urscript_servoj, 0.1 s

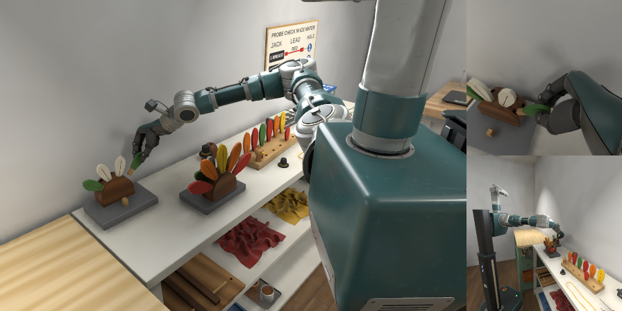R joints 61 97 -75 99 68 -33 72, 507 -520 133, 35 31 -88, 70 -71 2, 4, tips 15 36 124, 24 55 125, 6 55 125, -10 42 56, -22 42 51. Torso joints 712. Base. Camera 244 363 619, -2 -88 -48, -100 2 0
servoj([1.0631, 1.6859, -1.3105, 1.7246, 1.1855, -0.5712, 1.2545])
rq_move(245)
set_thumb([0.015, 0.036, 0.124])
set_index([0.024, 0.055, 0.125])
set_middle([0.006, 0.055, 0.125])
set_ring([-0.010, 0.042, 0.056])
set_little([-0.022, 0.042, 0.051])
set_torso([0.712])
set_base([0.000, 0.000, 0.0000])

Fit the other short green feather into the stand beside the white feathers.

servoj([1.0615, 1.6767, -1.3116, 1.7242, 1.1665, -0.5778, 1.2853])
rq_move(255)
set_thumb([0.016, 0.047, 0.121])
set_index([0.023, 0.049, 0.123])
set_middle([0.006, 0.050, 0.123])
set_ring([-0.011, 0.042, 0.056])
set_base([0.000, 0.000, 0.0001])
